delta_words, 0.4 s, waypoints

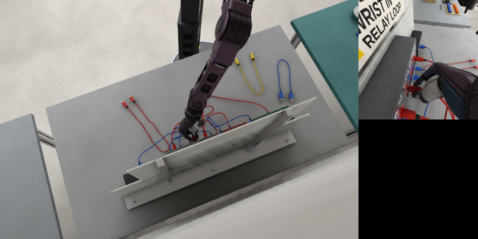R 39 1050 253, 44 79 -42, -90 42 -15, 3, tips 9 28 104, 14 49 107, 6 38 53, -8 36 47, -18 36 43. Base. Camera 2058, -2 95 30, 100 2 0

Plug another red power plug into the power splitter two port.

R right 3 down 1 near 3 tipaway 0 open 12t502493500i498509498m500499504r500498505l500498504 B500499500
